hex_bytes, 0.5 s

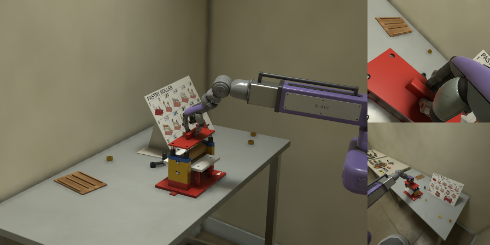R 43 740 2041, 1 100 5, -89 -2 46, 11, tips 14 35 121, 23 61 122, 7 61 123, -8 29 65, -17 31 57. Base. Camera 1800, 0 32 95, 100 -1 0

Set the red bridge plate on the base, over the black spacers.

8058028E9800800800FFF800800800800800800800800800800800800800800800800800800
